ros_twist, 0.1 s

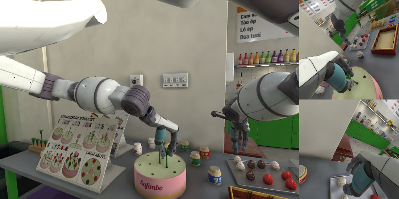R 865 -444 89, 1 1 -100, 88 -48 1, 45, tips 21 25 153, 34 90 155, 9 91 155. L 576 -144 154, 10 4 -99, -79 61 -6, 8, tips 22 -42 153, 34 -68 154, 9 -73 154. Base. Camera 34 -296 417, 92 37 -9, 37 -93 -2

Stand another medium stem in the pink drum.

right_twist: {linear: {x: 0.000, y: 0.000, z: 0.000}, angular: {x: 0.00, y: 0.00, z: 0.00}}
right_gripper: {position: 0.045}
right_thumb: {thumb_x: 0.000, thumb_y: 0.000, thumb_z: 0.000}
right_index: {index_x: 0.000, index_y: 0.000, index_z: 0.000}
right_middle: {middle_x: 0.000, middle_y: 0.000, middle_z: 0.000}
left_twist: {linear: {x: -0.002, y: 0.002, z: 0.085}, angular: {x: 0.00, y: 0.00, z: 0.00}}
left_gripper: {position: 0.032}
left_thumb: {thumb_x: -0.001, thumb_y: 0.026, thumb_z: 0.000}
left_index: {index_x: -0.020, index_y: -0.017, index_z: -0.002}
left_middle: {middle_x: 0.000, middle_y: -0.021, middle_z: -0.001}
cmd_vel: {linear: {x: 0.000, y: 0.000}, angular: {z: 0.00}}
